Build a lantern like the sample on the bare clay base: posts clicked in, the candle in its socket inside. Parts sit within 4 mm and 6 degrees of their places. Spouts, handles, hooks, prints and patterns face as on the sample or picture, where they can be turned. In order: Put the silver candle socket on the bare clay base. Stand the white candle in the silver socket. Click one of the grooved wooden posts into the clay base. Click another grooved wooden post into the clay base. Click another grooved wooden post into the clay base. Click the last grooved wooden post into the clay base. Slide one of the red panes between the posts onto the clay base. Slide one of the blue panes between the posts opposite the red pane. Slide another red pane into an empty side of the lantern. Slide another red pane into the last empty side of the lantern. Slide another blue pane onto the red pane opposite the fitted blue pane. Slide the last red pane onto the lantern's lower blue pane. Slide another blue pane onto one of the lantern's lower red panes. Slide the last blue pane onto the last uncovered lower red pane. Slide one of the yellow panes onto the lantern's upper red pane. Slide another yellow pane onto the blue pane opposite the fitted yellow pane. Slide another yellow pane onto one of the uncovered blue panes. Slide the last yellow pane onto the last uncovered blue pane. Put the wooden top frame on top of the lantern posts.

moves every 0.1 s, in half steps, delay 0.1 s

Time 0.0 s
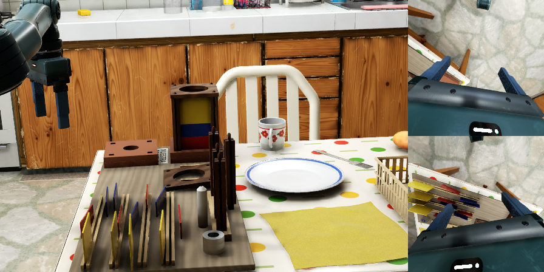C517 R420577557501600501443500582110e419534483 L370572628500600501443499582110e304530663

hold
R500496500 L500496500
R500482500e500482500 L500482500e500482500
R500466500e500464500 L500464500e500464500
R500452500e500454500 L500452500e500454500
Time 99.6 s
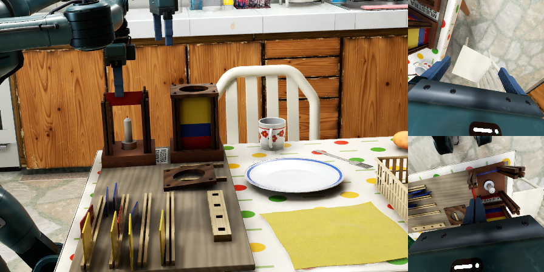C517 R446582627500600501492499600001e444530552 L469561709501600501469500595110e398521735

R500568500
R500574500
R502574499
R502574499499500498500
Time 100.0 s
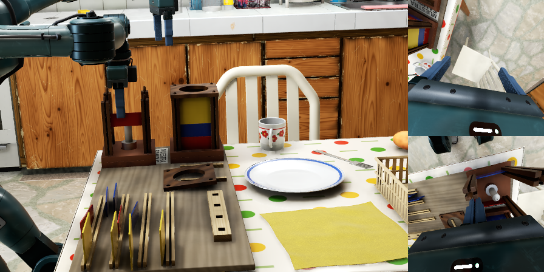C517 R446596627500600500492500600001e444537552 L469561709501600501469500595110e398521735

R500572500
R500558500
R500542500
R500524500
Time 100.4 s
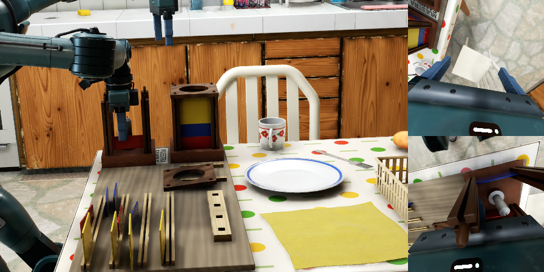C517 R446610627501600500492500600001e444544552 L469561709501600501469500595110e398521735

R500512500
hold
hold
R500500500500500500512
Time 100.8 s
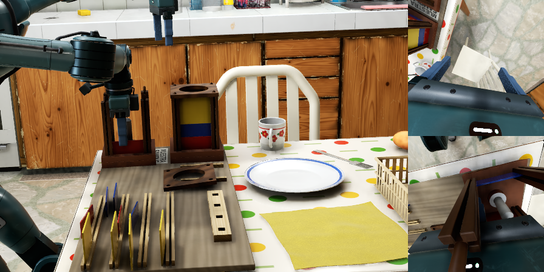C517 R446612627501600500492500600001e443546553 L469561709501600501469500595110e398521735

R500494500
R500476500
R499454498500502500500
R500438494500504500500
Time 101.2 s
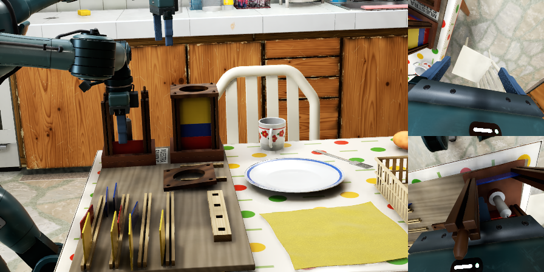C517 R446609627501600500492500600013e444545552 L469561709501600500469500595110e398521735

R500434484500508500500
R497456451500526500500
R493482417500546500500
R491498387500562500500
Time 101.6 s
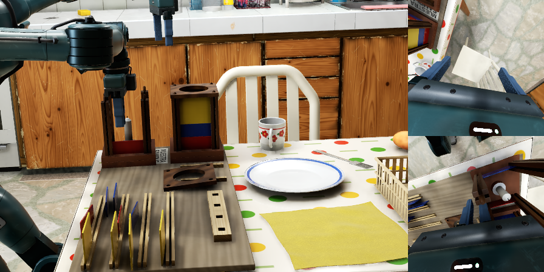C517 R446598620501600501506499600013e444539547 L469561709501600500469500595110e398521735

R489500373501570502500e467490374
R489502366501572502500e452492374
R489500366499574502500
R489500366498574501500
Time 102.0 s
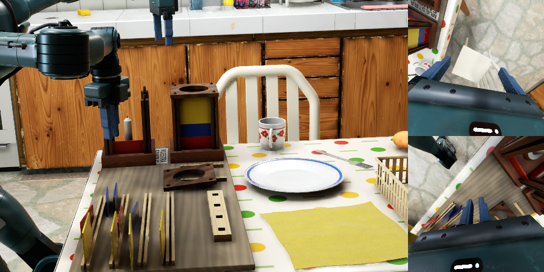C517 R444598593501600501553499585013e437537521 L469561709501600500469500595110e398521735

R489502366498574501500
R489502366500574500500
R489506364500574500500
R489520364500572500500
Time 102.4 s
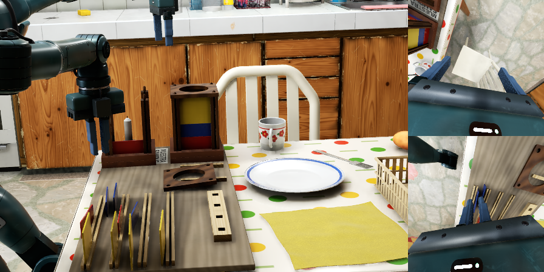C517 R441598564502600500590498544013e418537496 L469561709501600500469500595110e398521735

R490532370498570501500
R492540390498560501500
R493540417498546501500
R495540452500526500500
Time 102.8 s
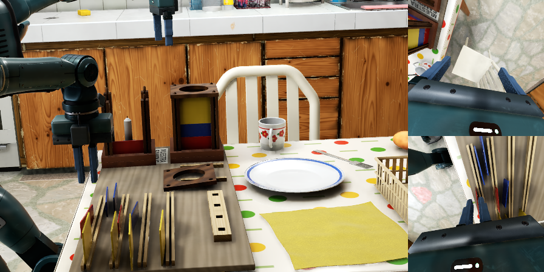C517 R439605539501600500600499498013e394538482 L469561709501600500469500595110e398521735

R499540480500510500500
R501530496
R501518502
R501508502
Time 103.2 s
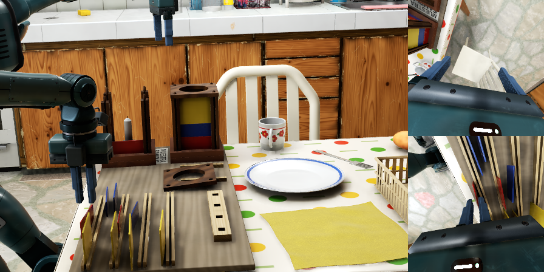C517 R439612534501600500600499490013e389540480 L469561709501600500469500595110e398520735

R500502500
hold
hold
R502520499500498500500
R502536499
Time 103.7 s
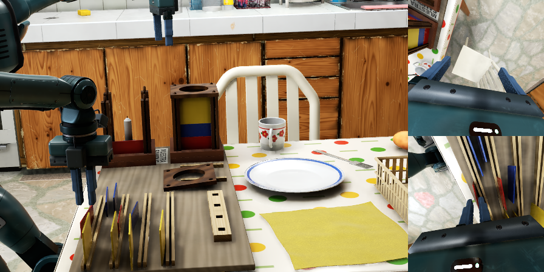C517 R439613534501600500600499491013e390540480 L469561709501600501469500595110e398520735

R502534501500498500500
R501522502500498500487
R500510500
hold
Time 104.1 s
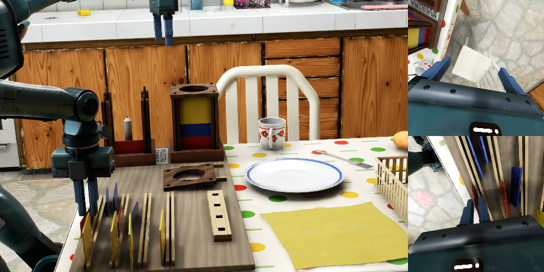C517 R439619534501600499600499492007e391542481 L469561709501600501469500595110e398520735

hold
R500498500
R500482500
R500462500
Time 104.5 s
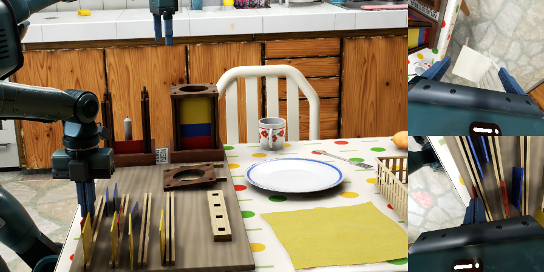C517 R439619534501600499600499492001e391542481 L469561709501600501469500595110e398520735

R500442500
R501430502
R501426510500496500500e502480499
R502428522498490501500e516480504
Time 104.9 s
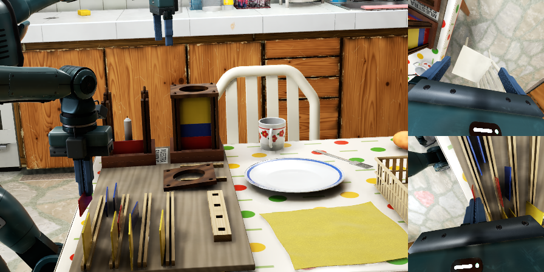C517 R439606535501600500600499492001e389539480 L469561709501600501469500595110e398520735

R504428555498476501500e547484514
R505428590498462501500e579486533
R505426614498452501500e606478550
R506426625498448501500e618466570
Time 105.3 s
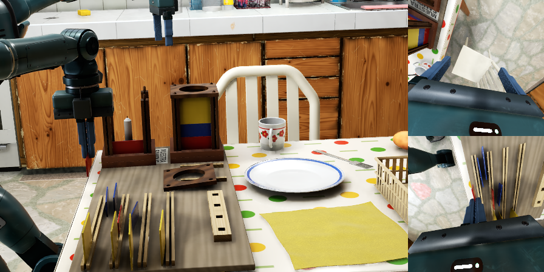C517 R440591549502600499599499513001e398535483 L469561709501600501469500595110e398521735

R505428629500446500500
R505430629500444500500
R505440629500444500500
R505454629500444500500
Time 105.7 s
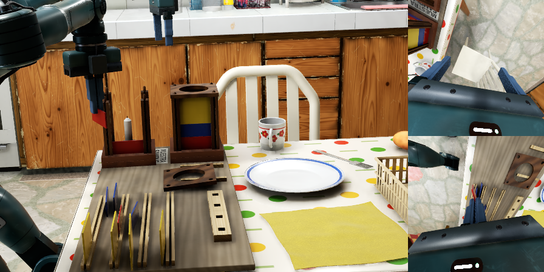C517 R441575576502600499586499551001e422528501 L469561709501600501469500595110e398520735

R505474629500444500500e570476622
R505492629500446500500e556480624
R505500629499446498500e545492623
R507502628499444498500e533498626
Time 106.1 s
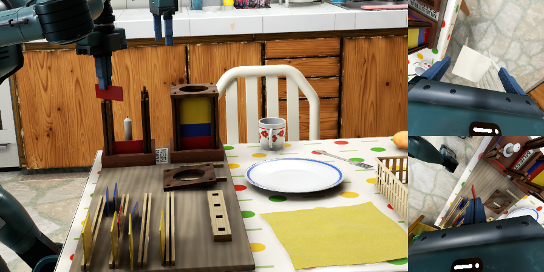C517 R442571604502600498559500581001e438523527 L469561709501600501469500595110e398521735

R507502628501444498500
R507502628501444498500
R507502628501444498500
R508502624501448498500
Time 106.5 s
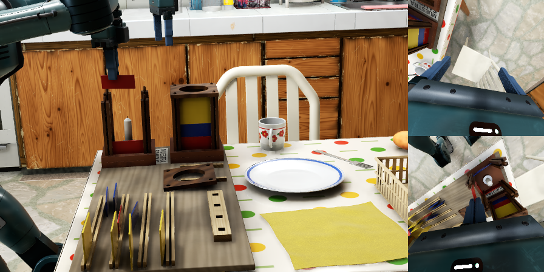C517 R443570631504600499521500598001e443522554 L469561709501600501469500595110e398521735

R506502600501458498500
R504502571501468498500
R506508538501482498500
R504516514
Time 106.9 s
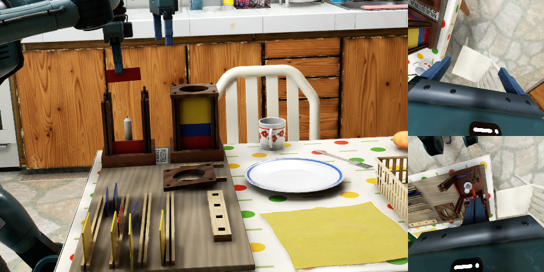C517 R444571650505600500493500600001e440523574 L469561709501600501469500595110e398521735

R502516501
R502512499
hold
hold
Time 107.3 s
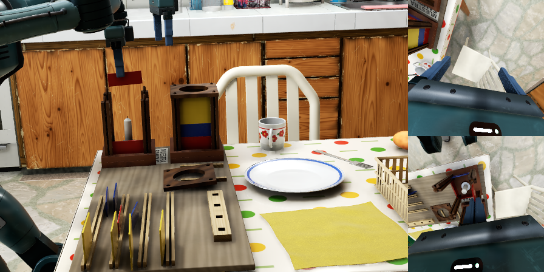C517 R444574651506600501492500600001e440524576 L469561709501600501469500595110e398521735

hold
R500504500
R499508498
R499510498
R500512500
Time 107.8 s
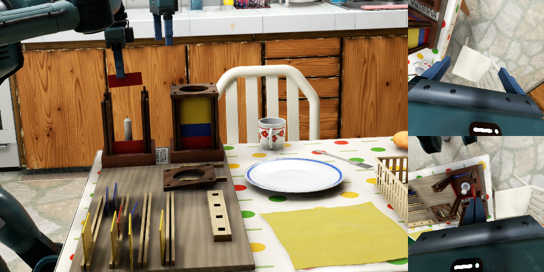C517 R444575651506600501492500600001e440525576 L469561709501600500469500595110e398521735

R500512500
R500512500502500499500
R500510500
R500510500
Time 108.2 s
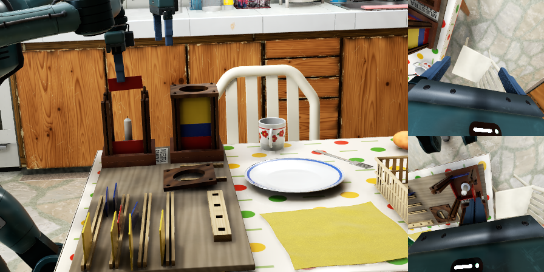C517 R444577651506600501492499600001e441526575 L469561709501600500469500595110e398521735

R498508501
R498504501499500502500
R498502501499500504500
R500504500500500506500
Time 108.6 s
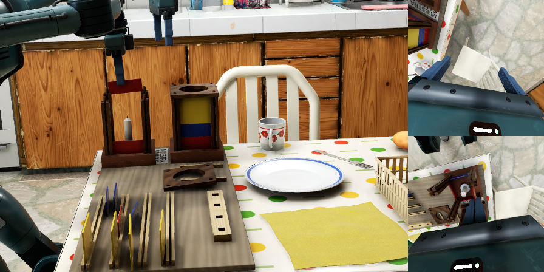C517 R444579651505600501492499600001e441527575 L469561709501600501469500595110e398521735

R500506500500500506500
R502506499499500504500
R502506499
R502504499501500502500
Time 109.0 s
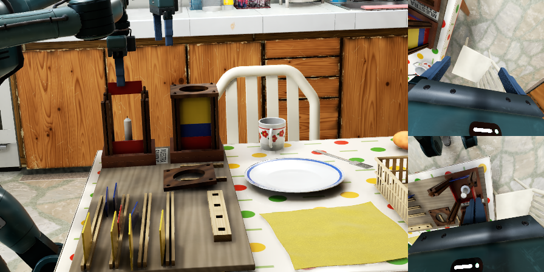C517 R444580651501600501492499600001e441528575 L469561709501600501469500595110e398521735

hold
hold
hold
R500514500
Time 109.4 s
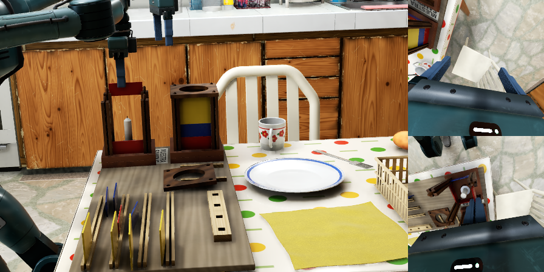C517 R444580651500600501492499600001e441529575 L469561709501600500469500595110e398521735

R500532500
R499554498
R498568499
R499574498498502499500
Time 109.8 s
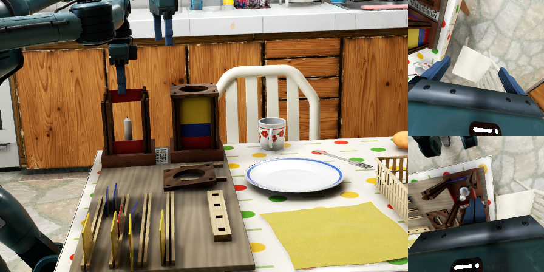C517 R444586651500600501492499600001e441532575 L469561709501600500469500595110e398521735

R500574500
R500574500
R499572498
R499558498
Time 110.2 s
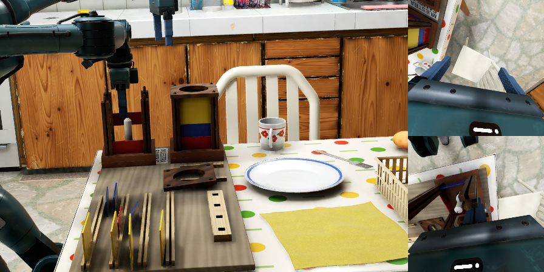C517 R444602651501600500493500600001e441540576 L469561709501600501469500595110e398521735

R499542498
R500524500
R500512500
hold
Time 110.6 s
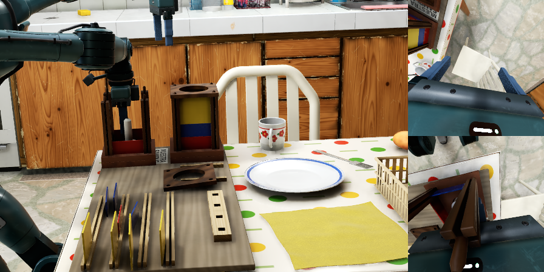C517 R444612651501600500492500600001e440545577 L469561709501600501469500595110e398521735

hold
R499500498500500500512
hold
hold
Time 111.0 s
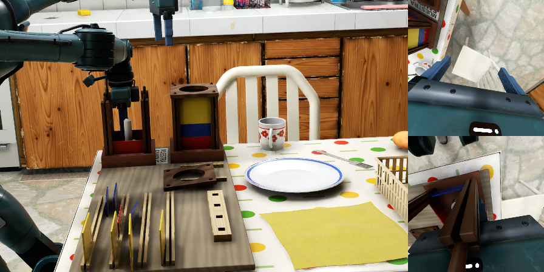C517 R444612650501600500492500600009e440545577 L469561709501600500469500595110e398521735

hold
R501496502
R501482502
R500464500
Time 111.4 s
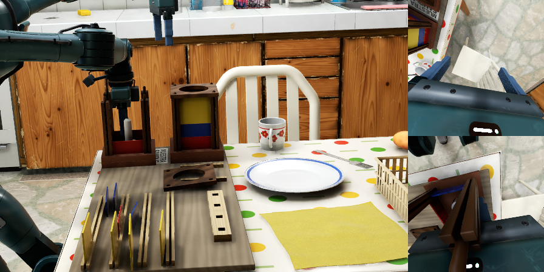C517 R444612651501600500493500600013e440545577 L469561709501600501469500595110e398521735

R500444500
R499434498
R502434493500504500500
R503444481500508500500
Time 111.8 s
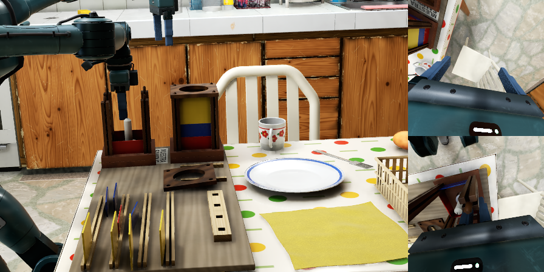C517 R444600650501600500493500600013e441539576 L469561709501600500469500595110e398521735

R508466450500522500500
R511488418501536502500
R517498394501546502500
R520500381500552500500
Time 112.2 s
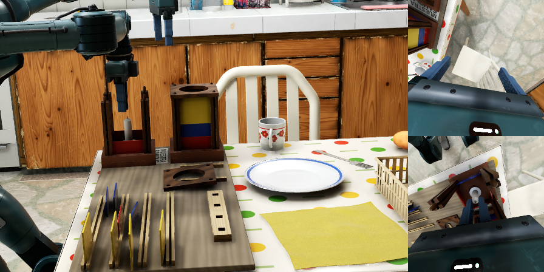C517 R446593638501600501512499599013e443535565 L469561709501600500469500595110e398521735

R519500377498554501500
R519502375499554502500
R519502375499554502500
R519502375500556500500
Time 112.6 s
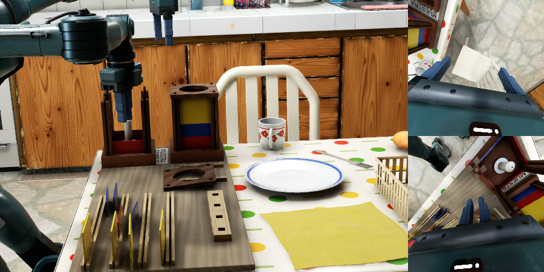C517 R450594612501600501550499587013e443534540 L469561709501600500469500595110e398521735

R519500375500556500500
R519500375498554501500
R521508375498554501500
R521518376498554501500
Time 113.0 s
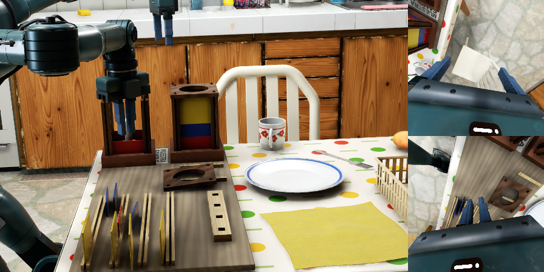C517 R454594585501600500580499560013e434535515 L469561709501600500469500595110e398521735

R519530377500554500500e432506417
R519536375500554500500
R519538375500554500500
R518538379498552501500
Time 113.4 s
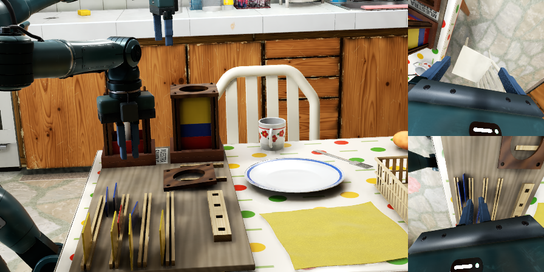C517 R458600558501600500597499524013e419536497 L469561709501600500469500595110e398521735

R516538396498546501500
R513538418500536500500
R508538452500520500500
R503536481498508501500
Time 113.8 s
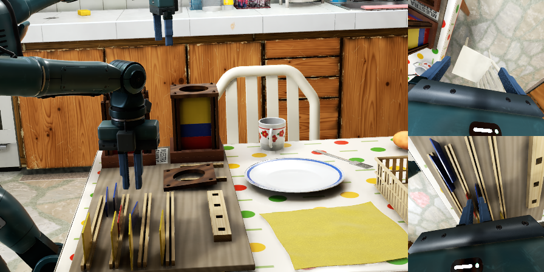C517 R461608537501600500600499493013e407539488 L469561709501600500469500595110e398521735

R501526496
R502516499499500498500
hold
R498502501
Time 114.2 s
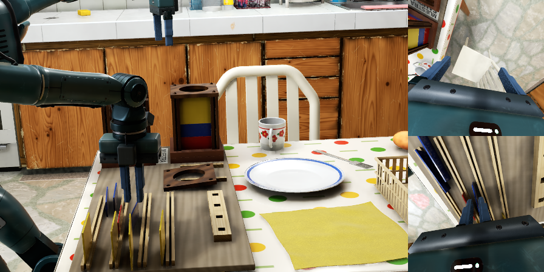C517 R461613536501600500600499492013e407541488 L469561709501600501469500595110e398521735

hold
hold
R499518502
R500532506
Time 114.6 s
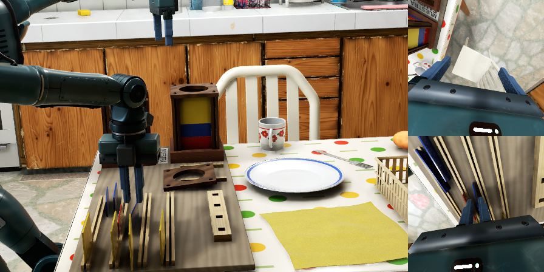C517 R461614536501600500600499492013e406541488 L469561709501600501469500595110e398521735

R499532504
R499520502500502500487
R498510501
R500502500500500500500
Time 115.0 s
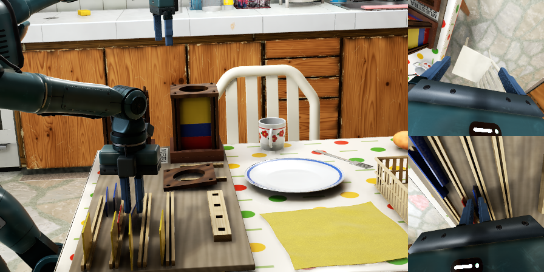C517 R461619537501600500600499491008e408543489 L469561709501600501469500595110e398521735

hold
R500496500
R500482500e499484498
R502464499e497482497
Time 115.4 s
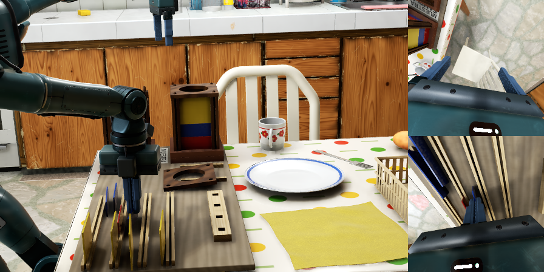C517 R461619537501600500600499491001e408543489 L469561709501600501469500595110e398521735

R502446499e495480495
R500436500
R501428504
R500428508
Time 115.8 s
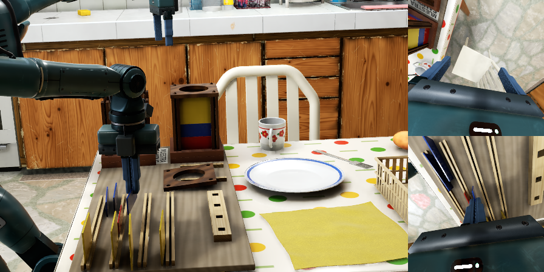C517 R461607537501600500600499491001e406539488 L469561709501600501469500595110e398521735

R500430531500498500500
R497430561
R499430591498496501500
R499430612498494501500
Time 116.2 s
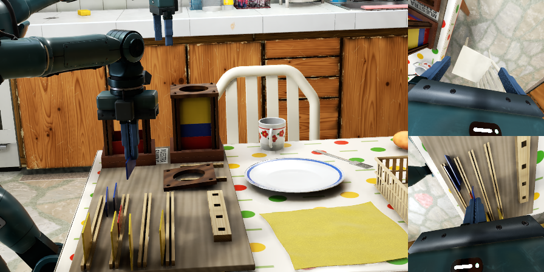C517 R461592546501600500600499492001e409535489 L469561709501600501469500595110e398521735

R497430623498494501500e580462574
R498430625498494501500
R498436625498494501500
R498444625
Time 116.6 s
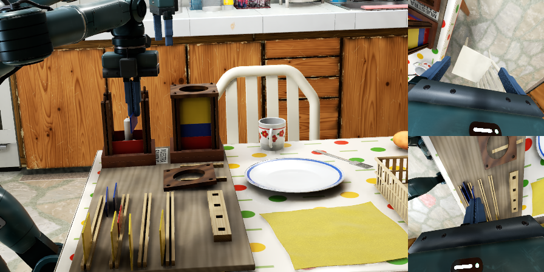C517 R461577572501600498600499497001e425528504 L469561709501600501469500595110e398521735

R499464622500496500500
R497486623498494501500
R497500623498494501500
R498502625500494500500e531486616
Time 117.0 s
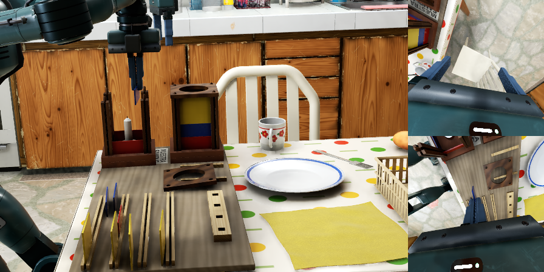C517 R460570599500600497600500501001e438523526 L469561709501600501469500595110e398521735

R500500624499494498500e521488617
R499500622499494498500
R499500620500494500500
R499500614500494500500
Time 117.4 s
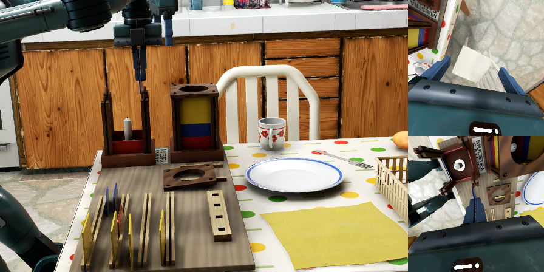C517 R460571625500600496600500505001e443521551 L469561709501600501469500595110e398521735

R499500589
R499502560499496498500
R502508531
R501516510
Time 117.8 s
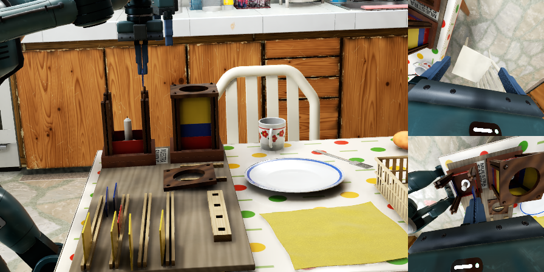C517 R459571642501600495600500508001e441521571 L469561709501600501469500595110e398521735

R500516500502500499500
R501512498
hold
hold
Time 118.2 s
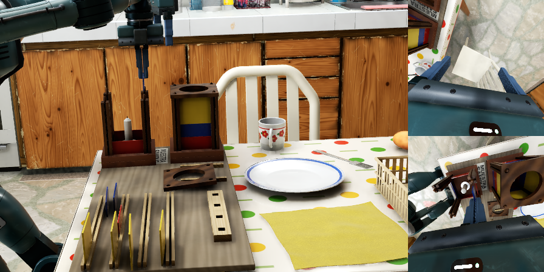C517 R459574642501600495600499508001e441522572 L469561709501600501469500595110e398521735

hold
R501502502
R499506504
R497508505
R499508502
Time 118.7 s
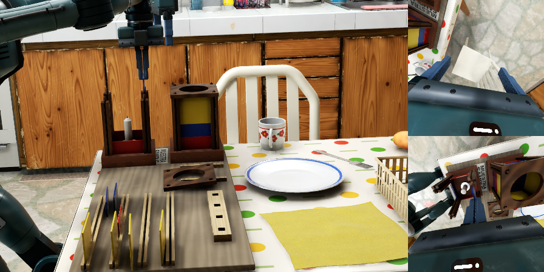C517 R459574643501600495600499508001e441523573 L469561709501600500469500595110e398521735

R500510500
R500510500
R500508500
R500508500
